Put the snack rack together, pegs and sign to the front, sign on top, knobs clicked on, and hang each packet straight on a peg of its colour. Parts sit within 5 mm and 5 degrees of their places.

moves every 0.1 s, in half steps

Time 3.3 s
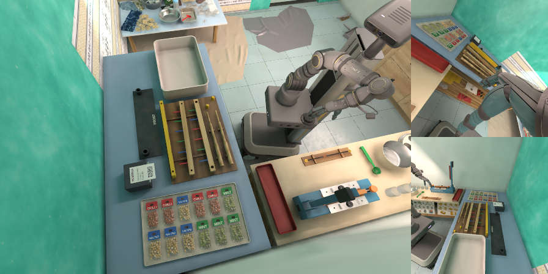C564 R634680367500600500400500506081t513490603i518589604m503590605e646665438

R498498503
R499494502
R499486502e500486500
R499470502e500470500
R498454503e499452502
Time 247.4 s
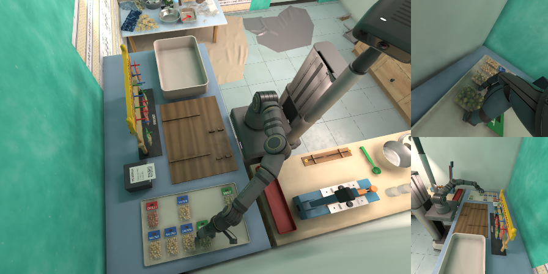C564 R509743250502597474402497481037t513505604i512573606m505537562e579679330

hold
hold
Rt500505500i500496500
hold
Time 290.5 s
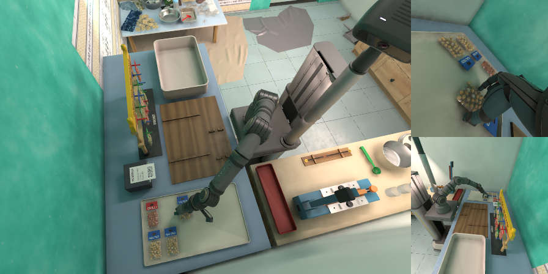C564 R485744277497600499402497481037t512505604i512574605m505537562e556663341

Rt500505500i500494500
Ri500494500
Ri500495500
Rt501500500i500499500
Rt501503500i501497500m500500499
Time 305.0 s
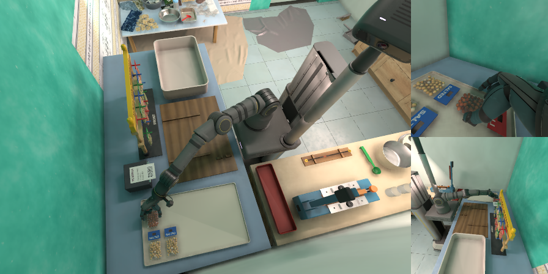C564 R450739271509582443402497481037t512505604i512574605m505536562e523684361

R497534501
R499530502
R500522500
hold
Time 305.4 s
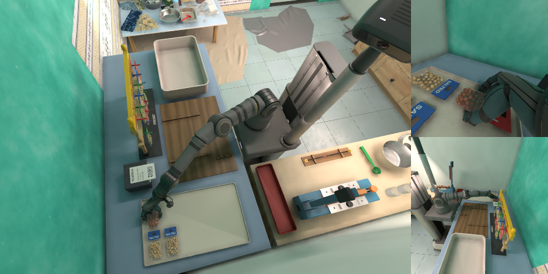C564 R450744271509582443402498481037t513505604i512574605m505536562e523688360

hold
hold
Rt499503500i500498500
Rt499505500i500496500
Ri500496500
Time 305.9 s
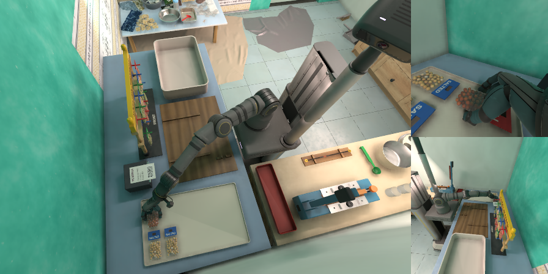C564 R450744271509582443402498481035t513507604i512571605m505536562e523688360

Ri500495500
R499502502t499505500i500495500
Ri500495500
Rt499502500i500498500
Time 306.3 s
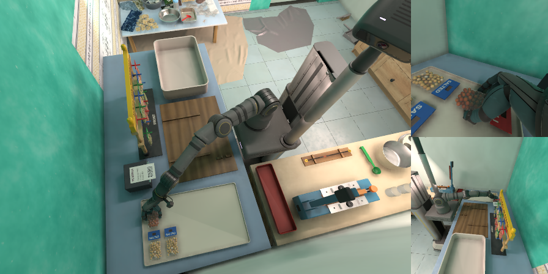C564 R450744271509582443402498481032t514508604i512568605m505536562e524688360

Rt499503500i501498500m500500498
Rt499505500i501497500
Rm500500497
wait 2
R500486500
R501466503502498501500
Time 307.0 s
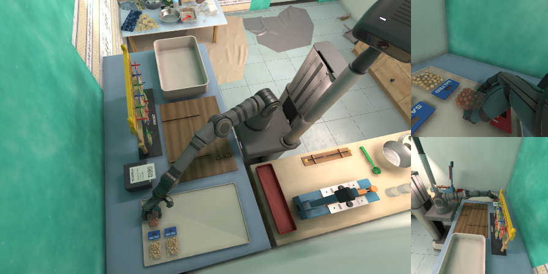C564 R450744271509582443402498481031t514508605i513568606m505537559e523688360

R508434513507490507500
R518408524514480512500
R529388539523468520500
R538380550529460525500e498394571
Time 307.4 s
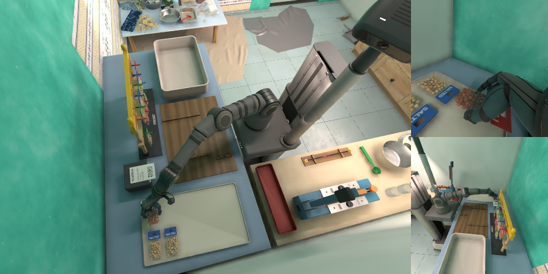C564 R452732273509585449404494473031t513509605i513568606m505536559e523677365

R546378558534454528500
R548378561536452529500
R549376560536450529500
R549376560536450529500
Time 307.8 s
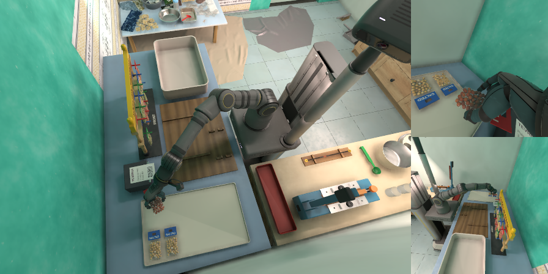C564 R459713283505594467416486448031t513509605i513568606m505536559e524661376

R549380560537448528500
R548384561536450529500
R543394565536450529500t502504500m500500499
R538402569533452530500
